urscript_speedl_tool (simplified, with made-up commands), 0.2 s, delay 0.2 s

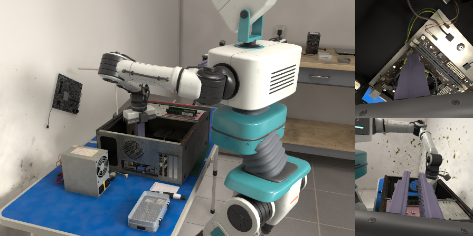R 124 385 1601, -50 0 -87, -87 0 50, 16. L -150 671 1341, 0 100 0, 85 0 53, 0. Base. Camera 739, 0 38 93, 100 -1 0

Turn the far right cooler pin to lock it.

right: speedl(in_tool([0.000, 0.000, 0.000, 0.00, 0.00, 0.00]), a=5)
right: rq_move(223)
left: speedl(in_tool([0.003, 0.002, 0.005, 0.00, 0.00, 0.10]), a=5)
left: rq_move(254)
set_base([0.000, 0.000, 0.00])
